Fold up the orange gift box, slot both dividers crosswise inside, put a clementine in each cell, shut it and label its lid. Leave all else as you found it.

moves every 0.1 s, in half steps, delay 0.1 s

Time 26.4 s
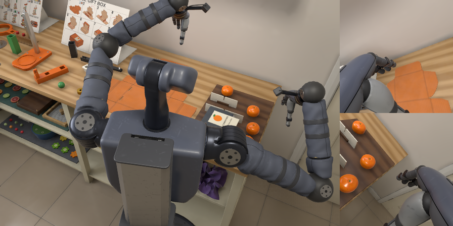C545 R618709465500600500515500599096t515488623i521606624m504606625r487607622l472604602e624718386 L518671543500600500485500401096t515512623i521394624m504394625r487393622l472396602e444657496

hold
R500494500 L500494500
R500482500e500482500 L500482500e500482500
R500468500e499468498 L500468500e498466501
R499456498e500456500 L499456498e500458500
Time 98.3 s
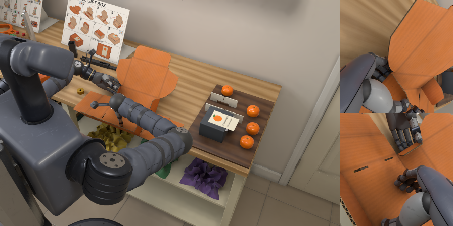C545 R450751497501600504495496600068t515505624i521590625m504587625r488590622l472592608e511697416 L445738533575511435454438437053t515484624i521415625m504416624r488418621l472419609e354722481

R509532496484502502500m499507502 L487504488518510491500i500505500m501502500
Rt499495499 L487506488522510491500t500506500i500501500m501498500r500498500l500495500
R509532495489502500500t500499500m499508503 L484508487537514490500t500505500m500499501
R509532495489502500500t500502500 L482510488550516489500i500502501r500498500
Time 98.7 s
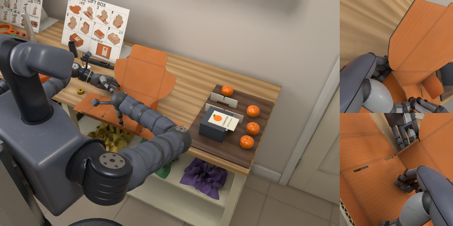C545 R451751497500600500495500600072t515502624i521590625m504588625r488590622l472592608e510696417 L442739530571517432444454431062t515489624i522411624m505413624r488415622l472414609e353723478

Rm499508503 L482514488554516490500i499506501
L484514487554518490500t500505500i499503501m500497500r500495500l501499500
Rm499509503 L485516489553516492500t500505500i499504501
L486516491553514492500i499505501l500498500
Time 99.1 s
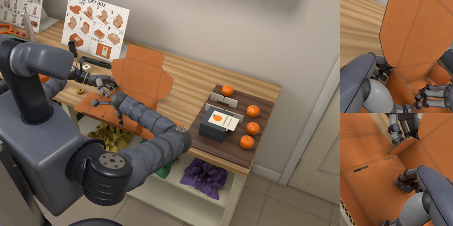C545 R451751497500600500495500600071t515503624i521590625m504588625r488590622l472592608e510697417 L438741527565539435433490427070t515493624i521406625m504410625r488412622l473411609e350726474

Rm499510503 L487518490553516492500i499507501m500500501l499497499
L487518490549514494500t500504500i499504501m500498500r500496500l499494498
Ri500499501m499511503 L487518490543512496500t500504500m500498500
Rt501501501 L489516489540510497500i500504501
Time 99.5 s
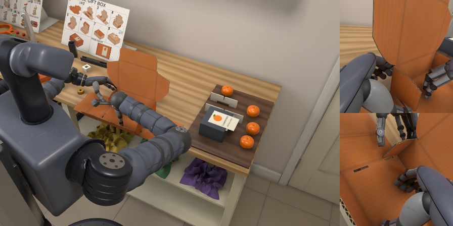C545 R451751497500600500495500600071t515504624i521590625m504588625r488590622l472592608e510697417 L435744526562559448427521435076t515498624i520405625m504408625r487408622l472408608e349728469

Rt501501500 L489516489540510497500i501505501
Rm499511503 L490520491533510498500
Rm499512503 L496524495517506500500
Rt500499500 L499528498
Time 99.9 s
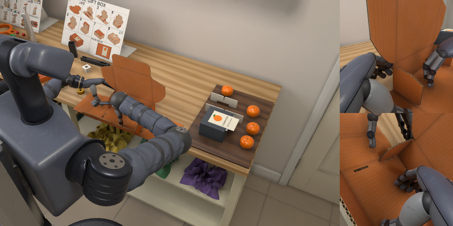C545 R451751497500600501495499600070t515505624i521590626m504588625r488590622l472592608e511697417 L433746525561569462424539448080t515499624i520402625m504407625r487406622l472405607e347730464

Ri501499499 L501532497i501509502
R507532497m499513502 L500532496i502510502
L502530495
Ri499501500 Lt494504499i501512501
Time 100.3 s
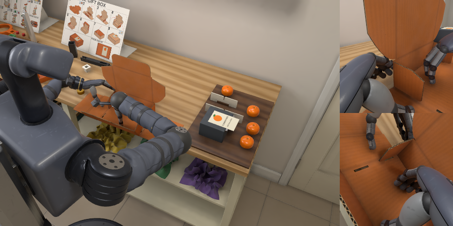C545 R451751497500600501495499600070t515504624i522589625m504589625r488590622l472592608e510697417 L432748525561570463424539448076t520496625i521402625m504407625r487406622l472405607e348730464

Rm499513502 Lt492506499i501513501
Lt490506499i501513501
R508524499t500498500i500503500m499516502r500503500l500502499 Lt489507499i501513501
R511508500492502501500m499517502 Lt488507499i501514501
R514482503496502500500 Lt487508498
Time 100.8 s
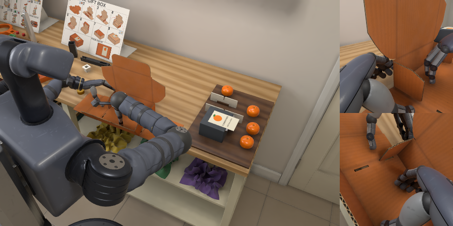C545 R451751497500600500495500600074t515503624i521591625m504591626r487592622l472593608e510696417 L433748525561569462424539448076t521497625i521403625m504407625r487406622l472405607e348730464

R510442505496502500500m498512500e514462509 Lt486508498i500514501
R504406500497502503500i500499500m500497499e520448512 Lt484508498
R510400487501502504500m501490498e531452497 Lt483507498i500513501
R524418469507504506500m501490499 Lt482507498i500513502
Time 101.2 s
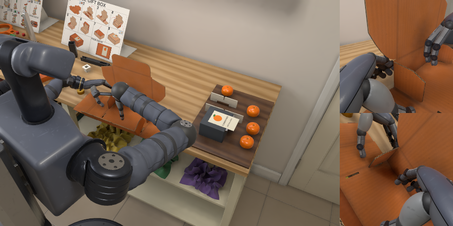C545 R453736496499600500497500600081t515502624i521592625m503602626r487593622l472594607e514690418 L433748525561569462424538448077t521498624i521405625m504407625r487406622l472405607e347730464

R547450445513508512500t500501500m501503499 Lt481508498
R564474426518510519500m500495500 Lt479508497
R567484418519510521500 Lt478508496i500513501
R567486418521510520500e568520371 Lt488503499i500506501m500501500r500505500l501505502
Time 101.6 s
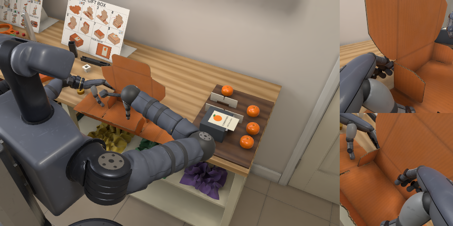C545 R464726483489599512504488599076t515502624i521592625m504596625r487593622l472594607e527689404 L433747525561569462424538447077t520498625i521406626m504407625r487406622l472405607e347730464

R566488421520510518500 Lt494496500i501504500m500502500
R566488421520510518500 Lt495491500i501506500m500503500
R565488419519510521500 Lt495494500i500506501
R555490432515508518500 Lt493498500i500506501
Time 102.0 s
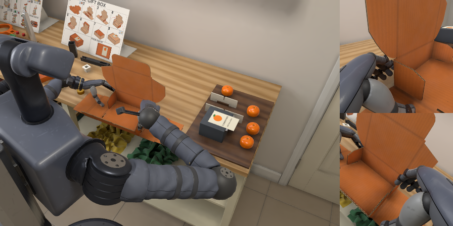C545 R478722466477593529514474595074t515502624i521592625m504592625r487593622l472594607e540693374 L432748525561570461423538448072t522493625i521403625m504409625r488411622l473410609e347730464

R529496465507504508500 Lt493503500i500505501m500499500
R509502495 Lt493505500
Lt493506500i501504501
R501502504500500500500 Lm500499500
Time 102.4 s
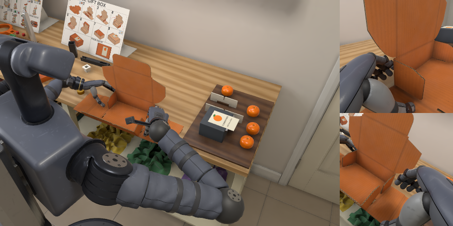C545 R483721459472590535518470594074t515502624i521592625m504592625r487593622l472594607e542693356 L433749525561570462423538448071t524492625i521402625m504409625r488411622l473410609e347731464

Lt491507500
hold
Lt491507499i500504501m500499500
R499502503
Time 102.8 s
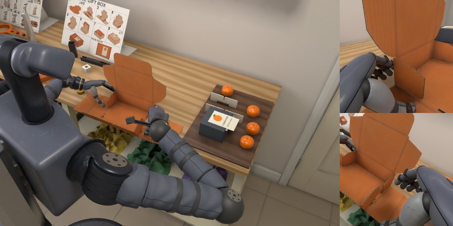C545 R483721459472589535518469593074t515502624i521592625m504592625r487593622l472594607e542692356 L433749525561570462423538448072t524492626i521402625m504408625r488411622l473410609e347731464

hold
R500500500 Lt491507499
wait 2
Rl501498501 Lt491507500
Rt500499500i500502500m500501500r500499500
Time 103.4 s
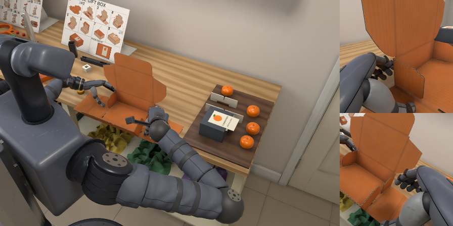C545 R483721459472589535518469593074t515502624i521592625m504592625r487593622l472594607e542693356 L433749525561569462424538448073t524493625i520402625m504408625r488411622l473410609e347731464

Rt500495500i501506500m501504500r500489500l501494502
Rt500490500i502509500m501509500r501463486l503473501
Rt500488499i502509500m502512500r502451461l506450483
Rt500491499i502505500m502510500r502466452l505455458
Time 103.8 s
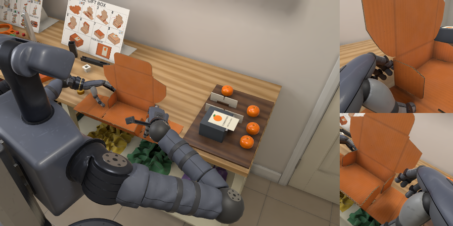C545 R483721459472589535518469593090t515494624i522600625m505598626r488564613l475572610e542693356 L433749525561569462424538448073t524493625i520402625m504408625r488411622l473410609e347731464

Ri501504499r501487463l502478457
Rr501498483l500499473
hold
Rr500500498l501500496
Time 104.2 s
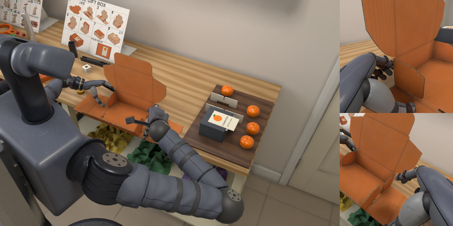C545 R483721459472589535518469593096t515488623i523603625m506606626r490540568l478539563e542693356 L433749525561570462423538448073t524493625i520402625m504408625r488411622l473410609e347731464

Rl501499497
Rr500500499l500500498
hold
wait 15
R510536487511502524500t500506502i500498501m500498500
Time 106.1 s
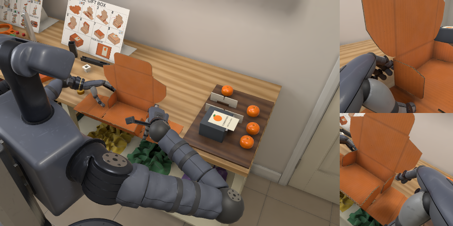C545 R483721459472589535518469593096t515488623i524604625m506606626r490540566l478539560e542693356 L433749525561570462423538448073t524493625i520402625m504408625r488411622l473410609e347731464

R519572471524504546500t500510502i500490501m500489500
R522580462528504549500t500508501i500489500m500489500e460542391
R517574466526502546500i500492499m500490500
R514574471524500546500t500503499i500498499
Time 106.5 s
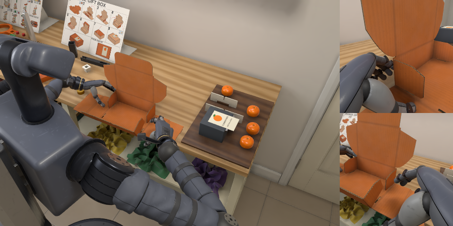C545 R486732454452574547529463588084t515497625i523594626m506597626r490540566l478539560e537699338 L433749525561570462423538448073t524493625i520402625m504408625r488411622l473410609e347731464

R512578470524502546500t500504500
R514580469525504548500t500502500i500499500
R516588468526504550500t500502500i501500500
R515594477524502544500
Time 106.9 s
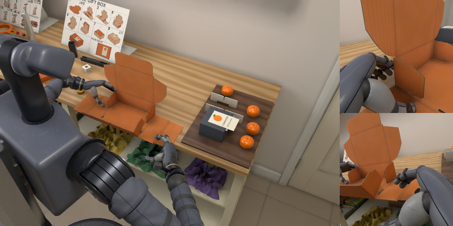C545 R488747448431542559544460580077t515500624i523592625m506592626r490540566l478539560e521714326 L433749525561570461423538448073t524493625i520402625m504408625r488411622l473410609e347730464

R511598496515502527500
R514584518506500510500
R522544541i499500500
R524510546
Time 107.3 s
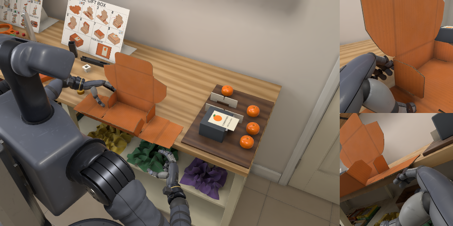C545 R491767446425519564554461575075t515502624i524592625m506592626r490540566l478539560e511727333 L433749525561570462423538448073t524493625i520402625m504408625r488411622l473410609e347730464

R513500527
hold
hold
hold
